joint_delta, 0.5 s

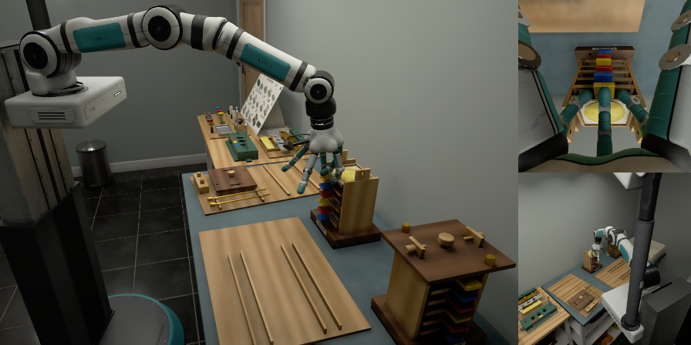R joints 9 73 42 4 57 -63, 819 -105 192, 14 4 -99, 60 79 11, 92, tips 0 -124 123, 114 -37 127, 17 23 147, 5 -7 129, -27 -9 146. Torso joints 925. Base. Camera 668 -1022 647, -3 90 -44, 100 3 -1

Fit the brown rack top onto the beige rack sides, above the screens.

R508427611503462488501t500500501i503498496m500500500r500500500l500500500
